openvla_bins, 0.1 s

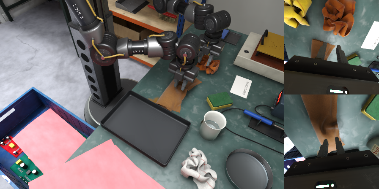R 164 -39 868, 0 61 79, 82 45 -35, 24. L 290 -156 935, 1 59 81, 82 46 -35, 32. Base. Camera 741, 0 -61 -79

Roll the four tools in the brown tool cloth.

128 134 124 128 128 128 55 127 135 129 129 128 128 62 128 128 128
